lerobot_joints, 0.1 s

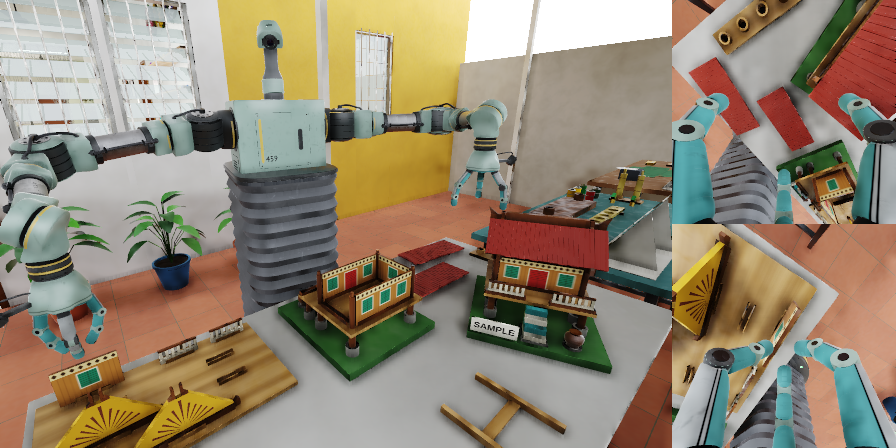R joints 69 76 -86 91 -121 88 -23, 418 -523 122, 0 0 -100, -98 -22 0, 29, tips 0 -23 147, 19 11 147, -19 12 147. L joints 91 80 -87 102 -127 115 -4, 406 497 263, 0 0 -100, 98 21 0, 134, tips 0 75 147, 65 -38 147, -65 -37 147. Torso joints 434. Base. Camera 1090 -295 530, -86 40 -33, 43 90 -2
{"right_j1.pos": 68.9, "right_j2.pos": 76.0, "right_j3.pos": -85.6, "right_j4.pos": 90.6, "right_j5.pos": -121.1, "right_j6.pos": 88.0, "right_j7.pos": -23.1, "right_grip.pos": 20, "right_thumb_x.pos": 0.0, "right_thumb_y.pos": -22.7, "right_thumb_z.pos": 146.5, "right_index_x.pos": 19.0, "right_index_y.pos": 11.0, "right_index_z.pos": 146.6, "right_middle_x.pos": -19.3, "right_middle_y.pos": 11.6, "right_middle_z.pos": 146.6, "left_j1.pos": 90.6, "left_j2.pos": 80.0, "left_j3.pos": -86.7, "left_j4.pos": 101.7, "left_j5.pos": -127.4, "left_j6.pos": 114.7, "left_j7.pos": -4.3, "left_grip.pos": 94, "left_thumb_x.pos": 0.0, "left_thumb_y.pos": 74.7, "left_thumb_z.pos": 146.8, "left_index_x.pos": 65.2, "left_index_y.pos": -37.5, "left_index_z.pos": 146.6, "left_middle_x.pos": -64.9, "left_middle_y.pos": -37.4, "left_middle_z.pos": 146.8, "t1.pos": 434.3, "forward.pos": 0.0, "left.pos": 0.0, "turn_left.pos": 0.0}

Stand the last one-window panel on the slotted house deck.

{"right_j1.pos": 68.3, "right_j2.pos": 75.9, "right_j3.pos": -85.7, "right_j4.pos": 90.4, "right_j5.pos": -121.1, "right_j6.pos": 87.1, "right_j7.pos": -22.6, "right_grip.pos": 20, "right_thumb_x.pos": 0.0, "right_thumb_y.pos": -22.8, "right_thumb_z.pos": 146.5, "right_index_x.pos": 18.9, "right_index_y.pos": 11.1, "right_index_z.pos": 147.0, "right_middle_x.pos": -19.5, "right_middle_y.pos": 11.5, "right_middle_z.pos": 146.5, "left_j1.pos": 90.6, "left_j2.pos": 80.0, "left_j3.pos": -86.7, "left_j4.pos": 101.7, "left_j5.pos": -127.4, "left_j6.pos": 114.7, "left_j7.pos": -4.3, "left_grip.pos": 94, "left_thumb_x.pos": 0.0, "left_thumb_y.pos": 75.0, "left_thumb_z.pos": 146.7, "left_index_x.pos": 64.6, "left_index_y.pos": -37.8, "left_index_z.pos": 146.5, "left_middle_x.pos": -64.6, "left_middle_y.pos": -36.9, "left_middle_z.pos": 146.7, "t1.pos": 434.3, "forward.pos": 0.0, "left.pos": 0.0, "turn_left.pos": 0.0}
